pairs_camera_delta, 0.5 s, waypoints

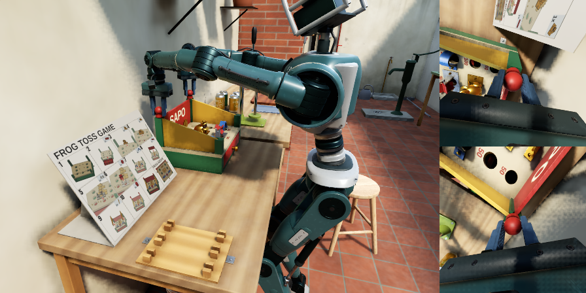R -154 -275 1407, -2 92 40, -84 20 -50, 31. L -246 -138 1117, -2 90 43, -97 -11 20, 32. Base. Camera 563, 1 -91 -40

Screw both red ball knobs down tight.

R: position x=+2 y=+0 z=-1 rotation rx=-1.1 ry=+42.6 rz=+18.5 grip=-31 | L: position x=+1 y=+0 z=+0 rotation rx=-0.5 ry=+42.6 rz=+18.8 grip=-32 | base forward=+0 left=+0 turn_left=+0.0
